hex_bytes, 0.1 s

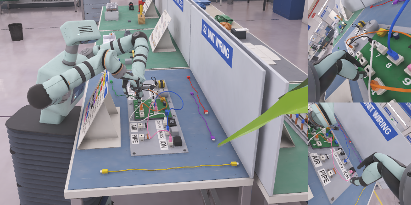R -101 606 1410, 4 100 1, 90 -4 43, 19, tips 13 17 105, 13 61 105, 5 36 62. L -93 809 1766, 0 100 0, 9 0 -100, 4, tips 13 -28 105, 13 -53 106, 6 -37 55. Base. Camera 1660, -1 42 91, 100 2 0

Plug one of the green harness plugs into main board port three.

800800800800800800C518008008008008008008008008008007FF7E8800800800FFF7EE7FD7FF7FF817800800800800800800800
